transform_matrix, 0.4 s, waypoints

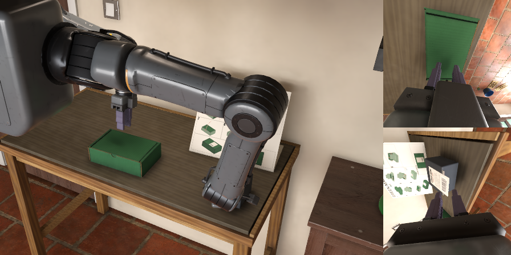R 315 -444 136, 72 23 -65, -62 -20 -76, 26. L 475 9 163, -14 0 -99, -99 4 14, 30. Base. Camera -579 -740 927, 78 35 -52, 42 -91 2
right matrix: 0.303 -0.619 0.725 0.315 -0.953 -0.199 0.229 -0.444 0.002 -0.760 -0.650 0.136; gripper: 0.026
left matrix: -0.040 -0.989 -0.139 0.475 -0.999 0.040 0.005 0.009 0.001 0.139 -0.990 0.163; gripper: 0.030
base: 0.000 0.000 0.000

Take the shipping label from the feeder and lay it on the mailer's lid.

right matrix: 0.303 -0.449 0.841 0.319 -0.953 -0.144 0.267 -0.444 0.001 -0.882 -0.471 0.123
left matrix: -0.040 -0.990 -0.139 0.476 -0.999 0.039 0.005 0.009 0.001 0.139 -0.990 0.163; gripper: 0.000
